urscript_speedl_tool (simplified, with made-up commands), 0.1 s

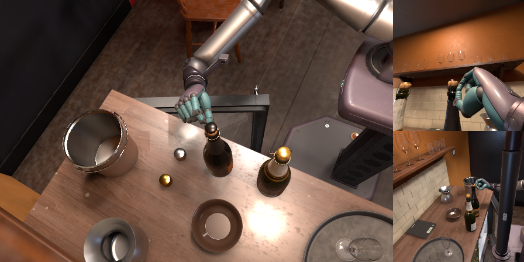R -66 653 281, 36 15 -92, -39 -87 -29, 0, tips 17 39 106, 19 51 108, 7 45 63, -10 42 56, -22 41 51. Camera 1855, -13 92 38, 99 14 0

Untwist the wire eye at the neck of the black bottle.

speedl(in_tool([0.000, 0.000, 0.000, 0.00, 0.00, 0.00]), a=5)
rq_move(255)
set_thumb([-0.011, -0.085, 0.074])
set_index([-0.021, 0.082, 0.074])
set_middle([0.000, 0.000, 0.000])
set_ring([0.000, 0.000, 0.000])
set_little([0.000, 0.000, 0.000])
